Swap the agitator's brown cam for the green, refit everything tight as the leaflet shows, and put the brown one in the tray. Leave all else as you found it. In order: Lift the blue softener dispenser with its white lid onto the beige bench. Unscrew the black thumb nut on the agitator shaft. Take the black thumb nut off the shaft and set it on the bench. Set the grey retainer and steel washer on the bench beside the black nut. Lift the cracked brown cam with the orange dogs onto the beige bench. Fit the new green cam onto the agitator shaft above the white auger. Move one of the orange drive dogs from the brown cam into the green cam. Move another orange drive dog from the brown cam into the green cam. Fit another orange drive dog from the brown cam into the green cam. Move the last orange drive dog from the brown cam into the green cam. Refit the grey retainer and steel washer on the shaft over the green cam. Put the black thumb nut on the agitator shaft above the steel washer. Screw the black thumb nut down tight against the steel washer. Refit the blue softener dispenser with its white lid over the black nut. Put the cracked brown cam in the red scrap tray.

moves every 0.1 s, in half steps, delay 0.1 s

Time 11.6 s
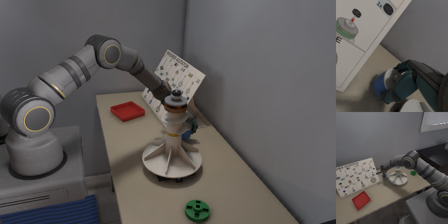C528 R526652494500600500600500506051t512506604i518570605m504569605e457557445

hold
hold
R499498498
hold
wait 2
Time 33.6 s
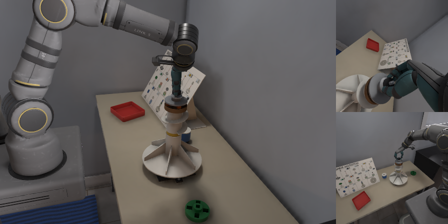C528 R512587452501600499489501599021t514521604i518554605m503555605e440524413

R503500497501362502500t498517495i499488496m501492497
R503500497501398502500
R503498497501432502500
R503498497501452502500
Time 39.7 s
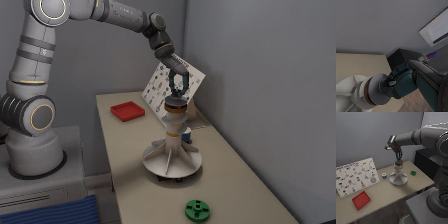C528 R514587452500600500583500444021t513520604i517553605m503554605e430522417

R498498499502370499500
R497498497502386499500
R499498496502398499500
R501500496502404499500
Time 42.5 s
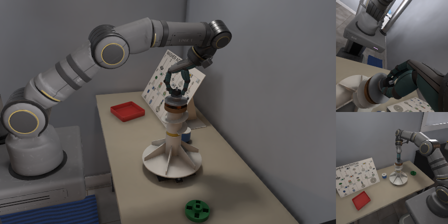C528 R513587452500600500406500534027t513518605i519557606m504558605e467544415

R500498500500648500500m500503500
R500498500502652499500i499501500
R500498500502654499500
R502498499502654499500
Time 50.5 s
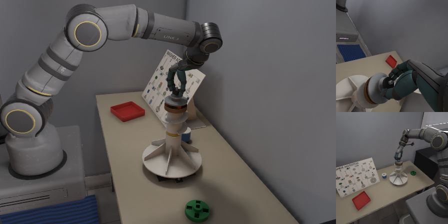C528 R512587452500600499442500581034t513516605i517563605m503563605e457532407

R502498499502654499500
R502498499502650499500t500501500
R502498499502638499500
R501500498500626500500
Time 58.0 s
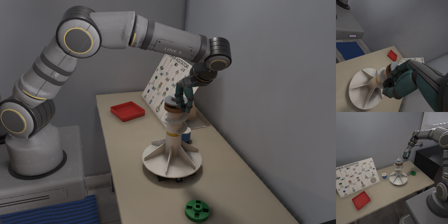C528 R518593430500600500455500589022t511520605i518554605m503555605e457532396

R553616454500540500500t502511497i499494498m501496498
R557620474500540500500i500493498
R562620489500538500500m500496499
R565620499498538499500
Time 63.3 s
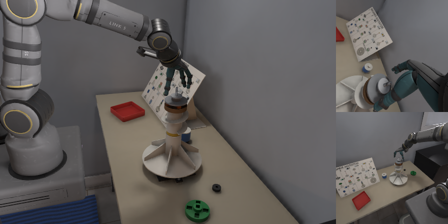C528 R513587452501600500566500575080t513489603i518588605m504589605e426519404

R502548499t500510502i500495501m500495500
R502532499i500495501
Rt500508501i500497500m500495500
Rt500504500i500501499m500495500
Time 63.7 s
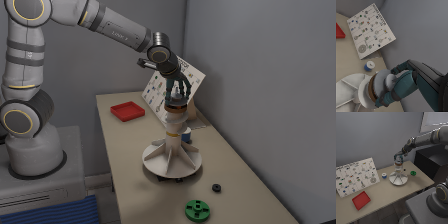C528 R513594452500600500566500575075t513496605i517582606m504586605e429520404

Rt500498500i500506498m500495500
Rm500495500
Rm500495500
Rm500495500
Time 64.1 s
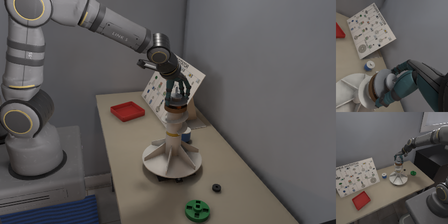C528 R513595452501600500566500575073t513495605i517583606m504579605e430520404

Rm500495500
Rm500495500
Rt500505501i500501500m500499500
Rt500511502i500498501m500498500
R499496498t500516502i500494501m500497499
R499480498t500513501m500495499
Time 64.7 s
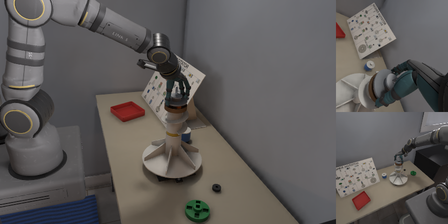C528 R513595452500600500566500575071t513496605i517583606m504576605e430520404

R500460500m500492499
R502444499
R502438499i500496501m500491500
R501438498t499511501
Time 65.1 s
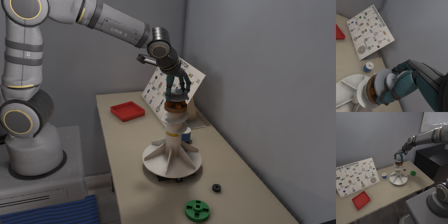C528 R513590452501600500566499575067t513499605i517580607m503577605e428520404

R502438499
R507442496
R517446488501496502500
R540460473500488500500
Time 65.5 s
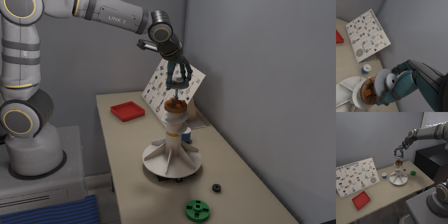C528 R513581452500600500566500575067t513499605i517580607m503577605e425519404

R565476459500480500500
R581506450500472500500
R582534448500468500500
R569566454500466500500
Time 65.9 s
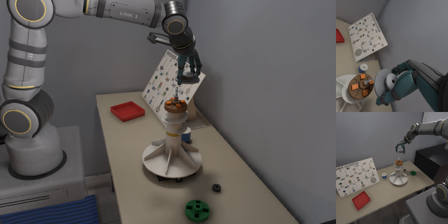C528 R520574448500600500560500580067t513499605i517580607m503577605e434521403

R555586462500466500500
R546600471500466500500
R542604473500466500500
R540606475500466500500
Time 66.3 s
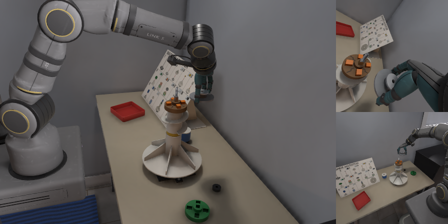C528 R531585440500600500543500590067t513499605i517580607m503577605e449527400

R539606476500468500500
R537606476500476500500
R537604476499484498500
R538604474
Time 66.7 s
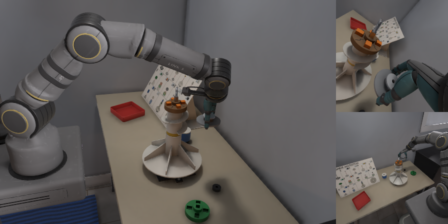C528 R539606436499600500523500597067t513499605i517580607m503577605e462537397

R539604476
R539606476
R539604476
R537602476
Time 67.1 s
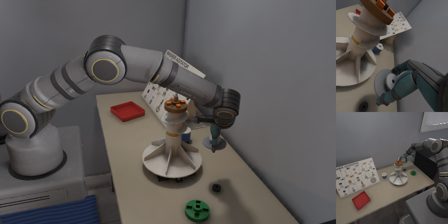C528 R546624431500600500520500598067t513499605i517580607m503577605e472548395

R533596477
R528582481
R521562485
R514536491
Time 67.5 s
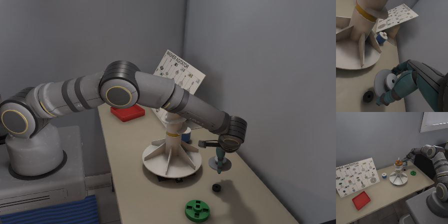C528 R551639428500600500520500598067t513499605i517580607m503577605e478562394

hold
hold
R499498498
hold
hold
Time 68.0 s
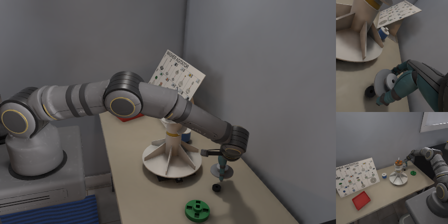C528 R553646427500600500520500598067t513499605i517580607m503577605e480566394

R500498500
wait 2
R493516492
R489536485
R486552481
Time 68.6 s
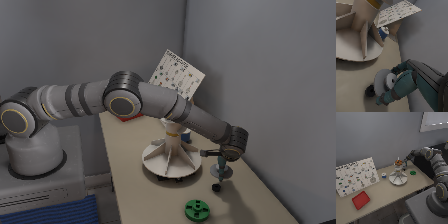C528 R553647426500600500520500598067t513499605i517580607m503577605e480566394

R489554485
R493552490
R496546493
R497534497
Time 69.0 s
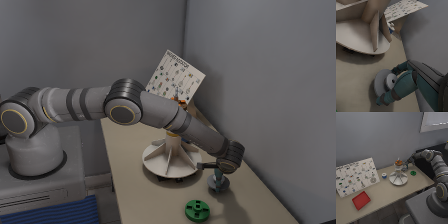C528 R551656423500600500520500598067t513499605i517580607m503577605e481570392

R498520499
hold
hold
hold
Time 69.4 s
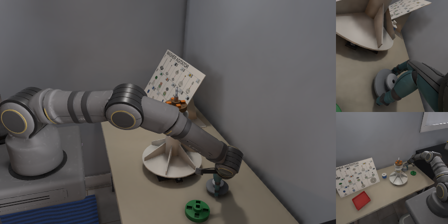C528 R551660423500600500520500598067t513499605i517580607m503577605e481573391

Rt499506501i500498501m501496500
R500498500t501500500i500499500m500499500
Rt500499500i500501500m500501500
Rt500499500i500502499m500502500
Rt500499500i500503499m500503500
R500496500t500498500m500503500
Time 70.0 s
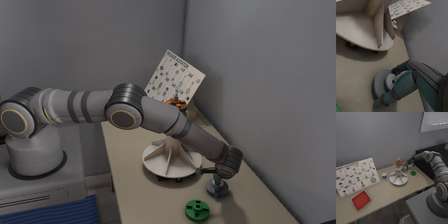C528 R551659423500600500520500598071t513496605i517580607m504578606e481573391

R500472500t500495499i500506499m500510500
R500446500t500494498i501509497m500510499
R500420500t500496499m500507500
R496410501m500503500
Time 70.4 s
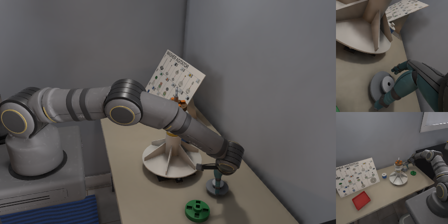C528 R551656423500600500520500598080t513492604i517584606m503587606e481570391

R486404509501500502500
R476402518i500501500
R461396529e459410515
R451392538
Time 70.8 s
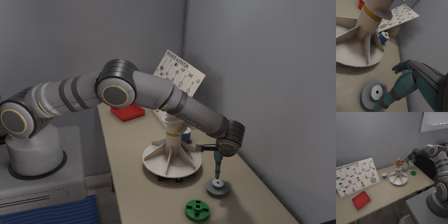C528 R548638425500600500520500598080t513489603i518589604m503590605e477558391

R444388542
R443388545500502500500
R446396542500516500500
R451406538502532501500
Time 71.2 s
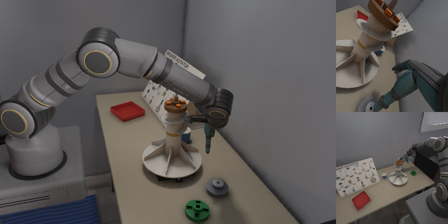C528 R539619432500600500521500598080t513489603i518589604m503590605e467542394

R458420532502554501500
R464430526501572502500
R466436525500584500500
R467438523500588500500
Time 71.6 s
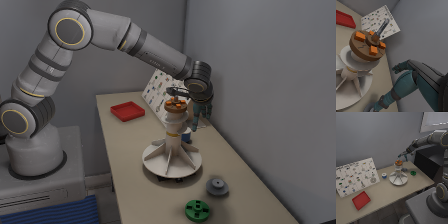C528 R532605438500600500551500586080t513489603i518589604m503590605e453529398

R467438523500588500500
R470438524500588500500
R470440526500588500500
R470440526502588499500
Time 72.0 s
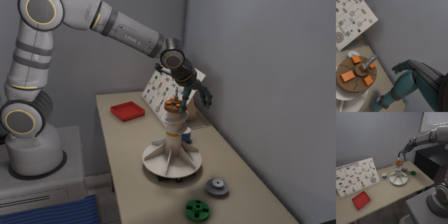C528 R526595442500600499587501549080t513489603i518589604m503590605e436522404

R466446527502588499500
R463452528502590499500
R459468531499588498500
R458486534499582498500
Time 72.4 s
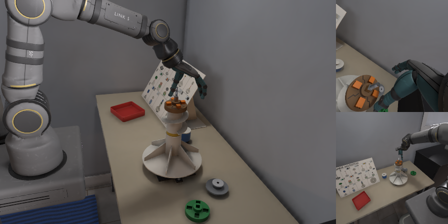C528 R519586447499600500600501500080t513489603i518589604m503590605e428520406

R465508530499564498500
R474528523499544498500
R485544511500524500500
R493554504
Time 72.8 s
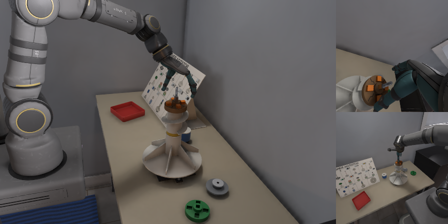C528 R513588451500600500594500465080t513489603i518589604m503590605e429520409

R498558501
R502556499t500502501i500495501m500498500
R502542499t500505501i500492501m500495500
Ri500492501
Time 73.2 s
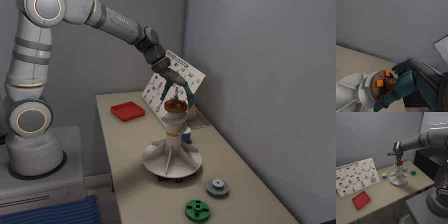C528 R513598452500600500593500463080t513490603i518586605m503589605e432521412

Rt500505501i500494500m500496500
R499502498i500495500m500496500
Rt500498500i499500500m500495500
Ri500501500m500495500
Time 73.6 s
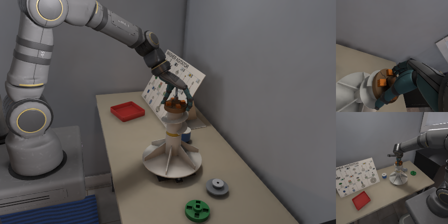C528 R513599452500600500593500463076t513493604i518580605m504584605e433522412

Rm500495500
Rm500495500
Rt500503501i500496501m500499500
Rt500510502i500492501m500498500
Rt500516503i499489501m500496500
Rt500516503i499488501m500494500
R502490499t500516502i499487500m500493499
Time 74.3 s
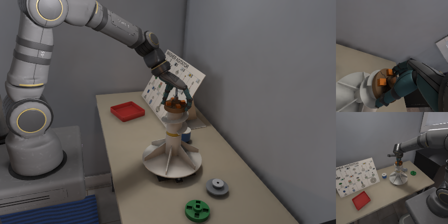C528 R513600452500600500593500463071t513496605i518579605m503579605e432522412

R502472499
R502452499
R500440500m500494500
R499436498
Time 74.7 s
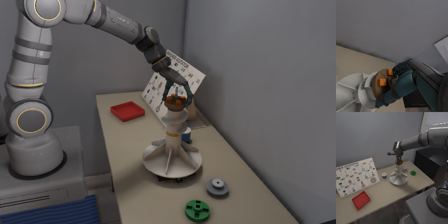C528 R513595452500600500593500463070t512496605i518578605m503578605e432521411

R499436498
R499436498
R502438499
R501440502
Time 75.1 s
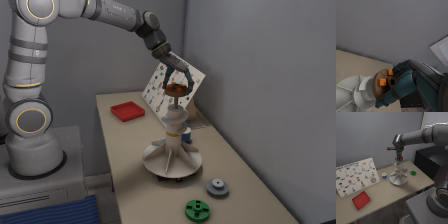C528 R513585452500600500593500463070t512496605i518578605m503578605e429520410

R497440505
R489450518
R476470539
R463494564
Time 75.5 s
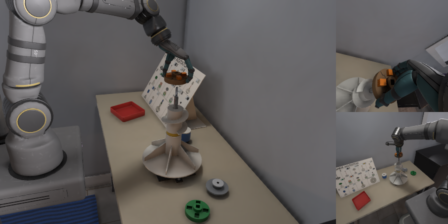C528 R512575454500600500593500463070t512496605i518578605m503578605e428520409

R451518586
R446542596
R447566594
R453588579
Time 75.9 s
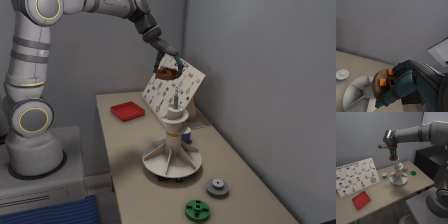C528 R503578468500600500593500463070t512496605i518578605m503578605e429521413

R462606562
R469620549
R476626543
R477628541
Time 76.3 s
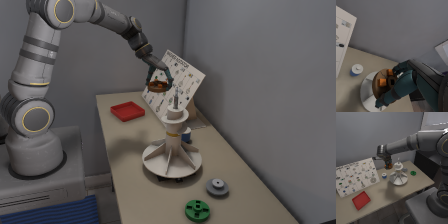C528 R497594478500600500593500463070t512496605i518578605m503578605e434524420

R478626538
R478626536
R478626536
R476626539
